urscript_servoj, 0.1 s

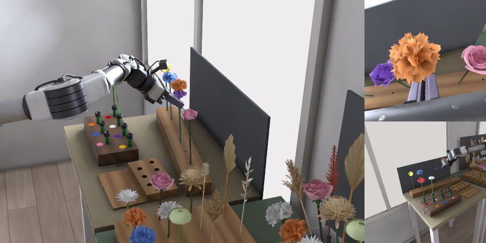R joints 25 107 -97 99 54 -66 81, 890 226 219, 78 7 -62, 10 -99 2, 4. Torso joints 664. Camera 678 -1294 927, 13 88 -45, 99 -14 1
servoj([0.4408, 1.8684, -1.6929, 1.7229, 0.9401, -1.1461, 1.4096])
rq_move(246)
set_torso([0.664])

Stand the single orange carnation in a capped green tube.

servoj([0.4209, 1.8937, -1.6493, 1.8134, 0.9530, -1.2369, 1.4698])
rq_move(241)
